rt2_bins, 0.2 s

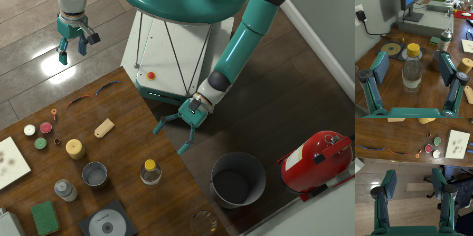R 537 -219 290, 42 -2 -91, 77 -51 37, 58. L 713 108 247, 87 -45 -17, -46 -89 0, 80. Camera 1059 163 1531, -31 -3 -95, -23 97 4

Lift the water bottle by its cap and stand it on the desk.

0 128 128 128 128 128 128 102 105 140 137 128 128 128 44
